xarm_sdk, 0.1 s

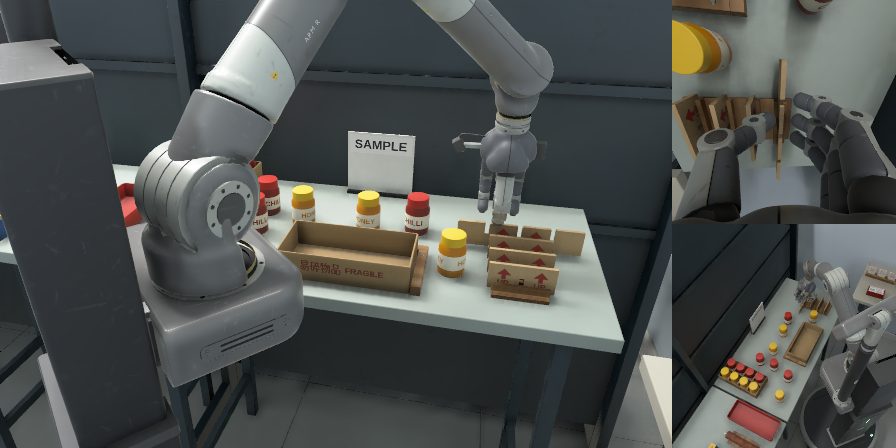R 669 34 91, 7 7 -100, 73 67 10, 21, tips 0 -24 175, 30 20 177, 0 20 177, -30 20 177. Camera -133 -603 591, 48 74 -48, 83 -55 -1
arm.set_servo_cartesian([669.5, 34.2, 90.8, 174.5, -0.1, 132.6])
arm.set_gripper_position(116)
arm.move_thumb(0.0, -23.6, 174.7)
arm.move_index(30.3, 20.4, 177.4)
arm.move_middle(0.0, 20.4, 177.4)
arm.move_ring(-30.3, 20.4, 177.4)

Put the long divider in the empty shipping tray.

arm.set_servo_cartesian([668.6, 35.1, 91.9, 174.5, -0.1, 132.1])
arm.set_gripper_position(132)
arm.move_thumb(0.0, -25.0, 176.3)
arm.move_index(30.3, 22.3, 178.0)
arm.move_middle(0.0, 22.3, 178.0)
arm.move_ring(-30.3, 22.3, 178.0)
